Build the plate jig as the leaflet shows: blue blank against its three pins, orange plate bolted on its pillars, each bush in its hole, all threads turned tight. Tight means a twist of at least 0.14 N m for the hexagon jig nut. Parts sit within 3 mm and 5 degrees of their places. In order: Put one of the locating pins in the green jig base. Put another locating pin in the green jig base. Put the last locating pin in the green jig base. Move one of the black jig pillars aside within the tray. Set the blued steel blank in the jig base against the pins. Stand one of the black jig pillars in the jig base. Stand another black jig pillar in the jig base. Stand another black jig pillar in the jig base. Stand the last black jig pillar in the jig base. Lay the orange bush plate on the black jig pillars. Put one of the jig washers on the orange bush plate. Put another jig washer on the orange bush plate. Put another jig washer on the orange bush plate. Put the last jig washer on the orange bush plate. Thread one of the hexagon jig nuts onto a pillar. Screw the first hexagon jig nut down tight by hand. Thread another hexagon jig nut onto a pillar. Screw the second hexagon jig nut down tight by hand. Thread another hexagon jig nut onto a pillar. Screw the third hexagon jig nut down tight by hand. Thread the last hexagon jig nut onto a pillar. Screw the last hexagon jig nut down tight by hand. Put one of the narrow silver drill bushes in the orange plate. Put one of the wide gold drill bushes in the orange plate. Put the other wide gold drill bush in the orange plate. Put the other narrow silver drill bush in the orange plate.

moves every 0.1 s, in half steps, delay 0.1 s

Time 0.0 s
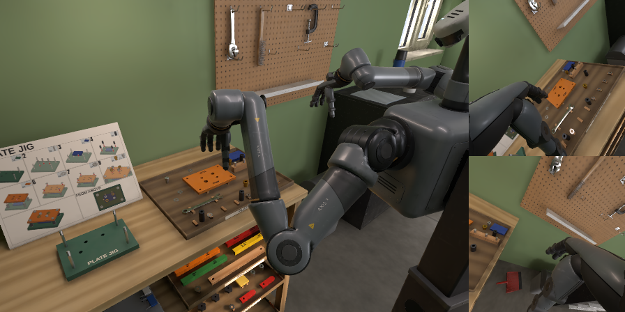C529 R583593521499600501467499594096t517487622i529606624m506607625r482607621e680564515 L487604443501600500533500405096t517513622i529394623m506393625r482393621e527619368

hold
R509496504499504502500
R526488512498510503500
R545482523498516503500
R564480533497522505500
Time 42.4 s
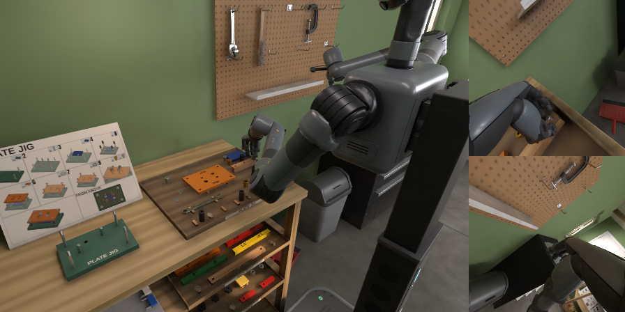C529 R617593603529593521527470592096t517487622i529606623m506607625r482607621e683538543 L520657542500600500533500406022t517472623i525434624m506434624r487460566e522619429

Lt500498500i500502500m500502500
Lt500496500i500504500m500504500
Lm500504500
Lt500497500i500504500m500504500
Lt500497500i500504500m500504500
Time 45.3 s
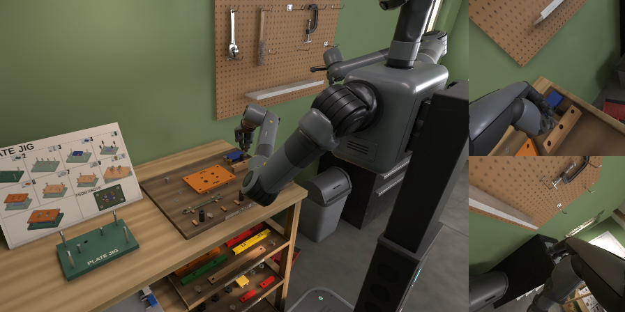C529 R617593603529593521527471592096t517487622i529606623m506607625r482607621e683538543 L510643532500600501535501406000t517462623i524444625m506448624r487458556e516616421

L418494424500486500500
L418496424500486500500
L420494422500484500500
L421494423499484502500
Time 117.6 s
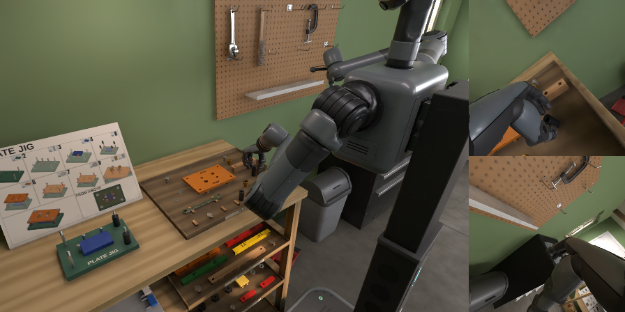C529 R617593603529593521527470592096t517487622i529606623m506607625r482607621e683538543 L521659518500600500568500426033t517478623i526429625m506429625r487460567e518618411

Lt500498500i500502500m500503500
Lt500496500i500505500m500505500
Lt500496500m500505500
Lt500496500i500505500m500505500
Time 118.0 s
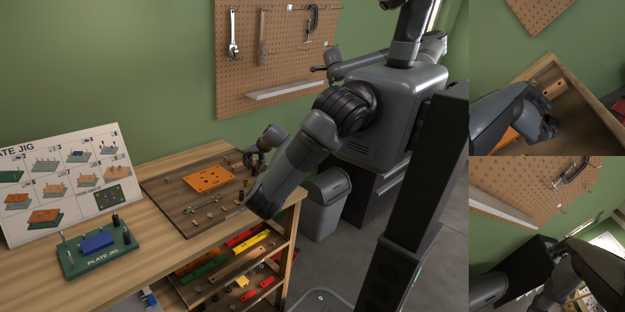C529 R617593603529593521527470592096t517487622i529606623m506607625r482607621e683538543 L521659518500600500567500426027t517475623i525432625m506432625r487460567e518618410

Lt500496500i500505500m500505500
Li500505500m500505500
Lt500497500i500505500m500505500
Lt500496500i500505500m500505500
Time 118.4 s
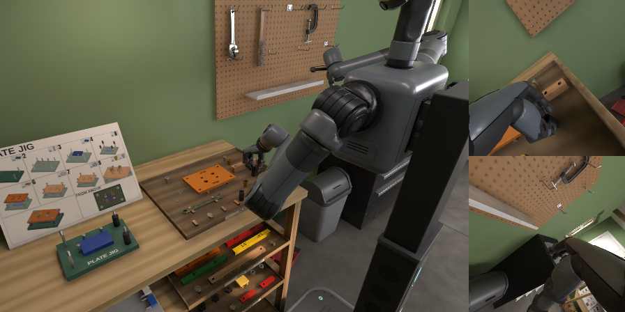C529 R617593603529593521527470592096t517487622i529606623m506607625r482607621e683538543 L521659518500600500567500426017t517471623i525438625m506438625r487460567e518618410

Lt500501500i500505500m500501500
hold
Lt500494499i500502499m500503499
Lt501488498i500502499m500505498r500500497
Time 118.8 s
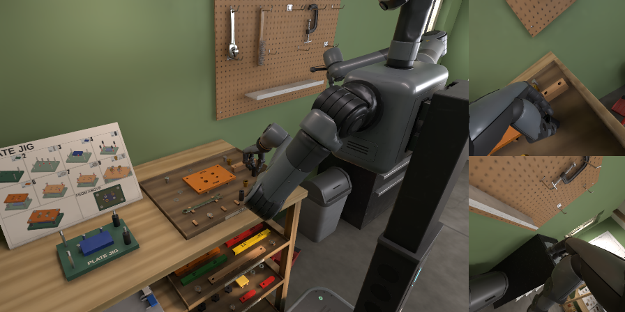C529 R617593603529593521527470592096t517487622i529606623m506607625r482607621e683538543 L521659518500600500567500426015t517472624i524442625m506440625r487460567e518618410

Lt501492498i500501499m500503498
Lt501493498i500503499m500504498r500500497
Lt501492498m500505498r500500497
Li500504499r500500497
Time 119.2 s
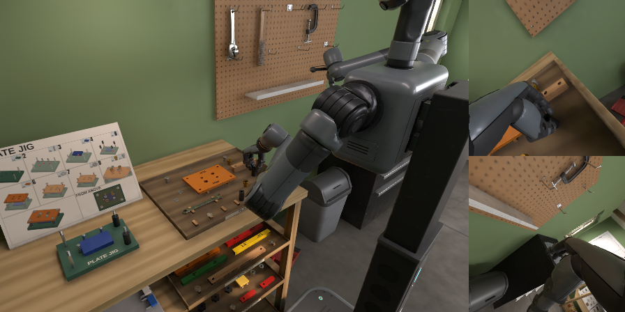C529 R617593603529593521527470592096t517487622i529606623m506607625r482607621e683538543 L521659518500600500567500426012t517469623i525441625m506440625r487460563e518618410

Lt500491498r500500497
L500498500r500500497
L500486500
L498472499r500499498
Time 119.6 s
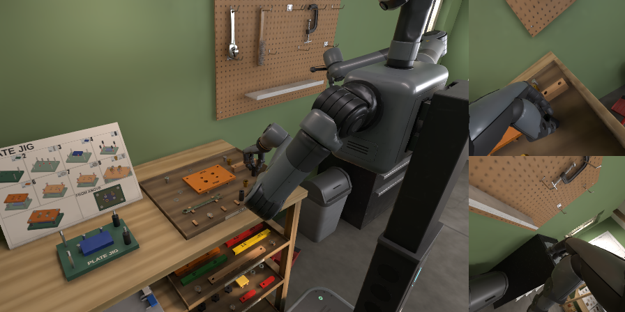C529 R617593603529593521527470592096t517487622i529606623m506607625r482607621e683538543 L521658518500600500568500426012t517469624i525441625m506440625r487460559e518618410

L496456495
L491444489e481488497
L471446471t501490497i500505498m500506497r500499499
L450454452499500502500t501488497i500506498m500507497
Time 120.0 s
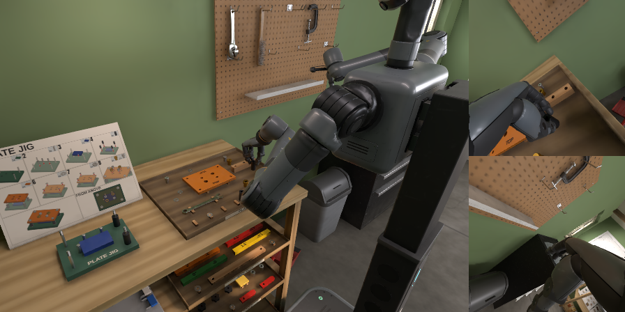C529 R617593603529593521527470592096t517487622i529606623m506607625r482607621e683538543 L520649516500600500567500426012t517469624i525441625m506440625r487459558e516617410

L432470436499496502500t501488496r500499499
L423482425500492500500r500499499
L420488422500488500500e489466418
L421492423499488502500e492462422
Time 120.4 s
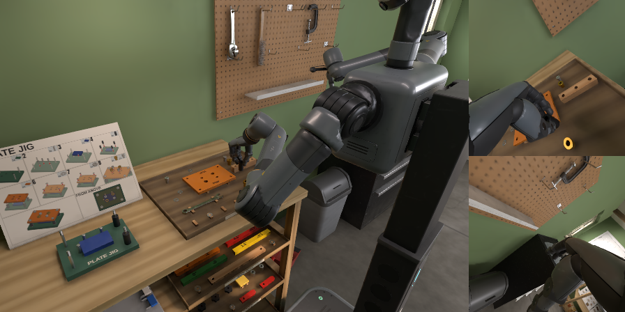C529 R617593603529593521527470592096t517487622i529606623m506607625r482607621e683538543 L505643502500600500571500429011t517469623i525442624m506440625r486457556e513612397

L420494425499488502500e497460426
L420494422499488502500e502460429
L420492422499486502500e505458431
L420494422500486500500e506458437
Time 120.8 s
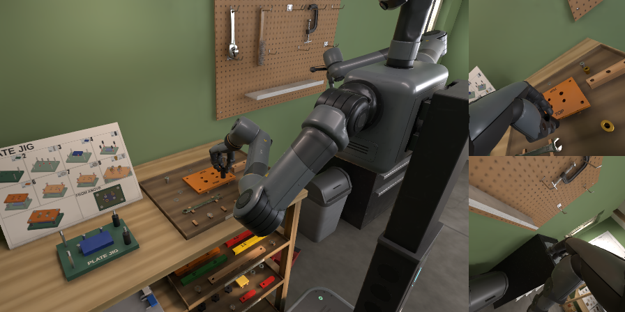C529 R617593603529593521527470592096t517487622i529606623m506607625r482607621e683538543 L487642486500600500577500436011t517469623i525442624m506440625r486457556e512604381

L420494422500488500500e509458443
L420494422499488502500e510460449
L418492424499488502500e511460455
L418494424499488502500e511464462
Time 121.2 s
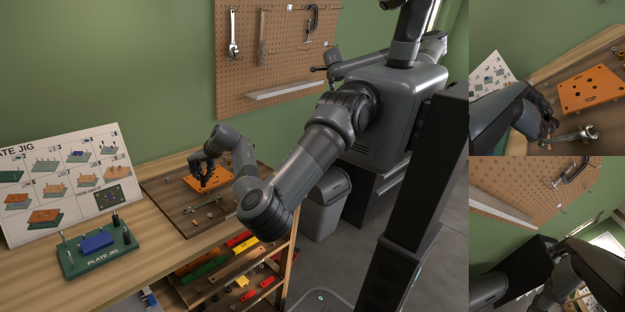C529 R617593603529593521527470592096t517487622i529606623m506607625r482607621e683538543 L469641469500600500582500443011t517469623i525441624m506440625r486457556e513595368

L420494425499486502500e512470467
L420494422499486502500e511472473
L420492422499488502500e508472477
L420494422499488502500e505476482
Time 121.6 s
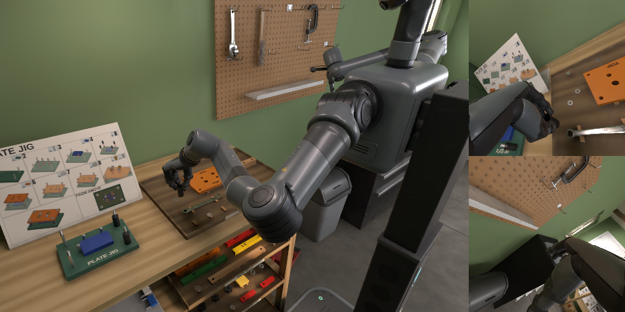C529 R617592603529593521527470592096t517487622i529606623m506607625r482607621e683538543 L452640453499600500587500452011t517469623i525441624m506440625r486457556e516588361

L418494424500488500500e502480487
L420494425500488500500e498482492
L418492424499486502500e495484497
L421494423499486502500e493486500
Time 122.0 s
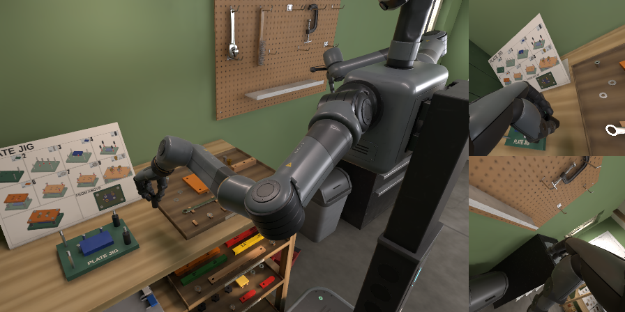C529 R617593603529593521527470592096t517487622i529606623m506607625r482607621e683538543 L434638436500600500591500460011t517469623i525442624m506440625r486457556e516583358

L420494425500488500500e488486504
L418492424502488501500e483486508
L420492425501488503500
L420494422499486502500
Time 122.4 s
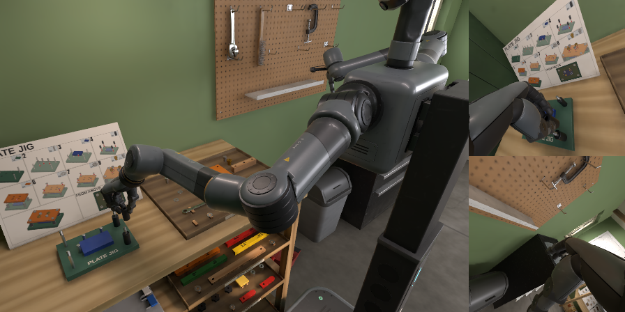C529 R617593603529593521527470592096t517487622i529606623m506607625r482607621e683538543 L416637420499600500595501468011t517469623i525442624m506440625r486457556e513580359

L420494425499486502500
L422494426499488502500
L430496432499488502500
L440498443499488502500
